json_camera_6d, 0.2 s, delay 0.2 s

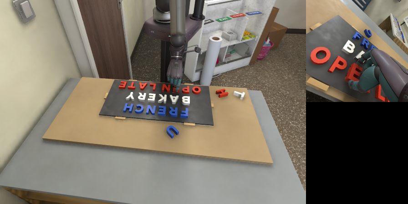R 128 -86 955, 2 70 71, -13 71 -70, 29, tips 15 16 124, 15 76 126, 6 45 63, -10 43 55, -22 42 51. Base. Camera 682, -2 -70 -71
{"arm": {"position": [0.128, -0.086, 0.955], "rotation": [0.992, 0.077, -0.101, -0.126, 0.707, -0.696], "gripper": 0.029, "thumb": [0.015, 0.016, 0.124], "index": [0.015, 0.076, 0.126], "middle": [0.006, 0.045, 0.063], "ring": [-0.010, 0.043, 0.055], "little": [-0.022, 0.042, 0.051]}, "base": [0.000, 0.000, 0.000]}

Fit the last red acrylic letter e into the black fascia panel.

{"arm": {"position": [0.127, -0.084, 0.960], "rotation": [0.992, 0.076, -0.102, -0.126, 0.708, -0.695], "gripper": 0.014, "thumb": [0.016, 0.030, 0.123], "index": [0.017, 0.062, 0.123], "middle": [0.006, 0.045, 0.063], "ring": [-0.011, 0.044, 0.055], "little": [-0.022, 0.042, 0.051]}, "base": [0.000, 0.000, 0.000]}
